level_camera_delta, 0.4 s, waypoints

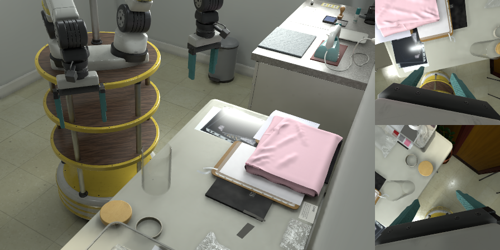R -276 656 922, 4 99 -11, -94 1 -34, 110. L 87 621 1200, 0 100 0, -82 0 -57, 80. Camera 939, 3 58 81, 100 -6 0

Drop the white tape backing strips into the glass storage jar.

R544593446489494496500 L510600440500472500480
